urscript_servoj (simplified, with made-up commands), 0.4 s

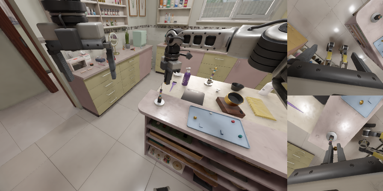R joints 108 25 -111 63 -70 86 -69, 564 -187 921, 0 0 -100, -98 -22 0, 13. L joints 128 32 -98 98 -57 98 -113, 389 111 1065, 0 0 -100, 0 -100 0, 110. Torso joints 312. Base. Camera 125 -9 1195, 77 -8 -64, -11 -99 0
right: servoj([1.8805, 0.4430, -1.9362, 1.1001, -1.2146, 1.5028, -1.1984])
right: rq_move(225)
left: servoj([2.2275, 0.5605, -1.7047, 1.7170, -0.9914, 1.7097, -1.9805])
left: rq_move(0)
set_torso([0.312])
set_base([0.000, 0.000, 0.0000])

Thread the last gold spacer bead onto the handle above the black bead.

right: servoj([1.8481, 0.3393, -1.9266, 0.9274, -1.2067, 1.5225, -1.2002])
right: rq_move(233)
set_base([0.000, 0.000, -0.0001])
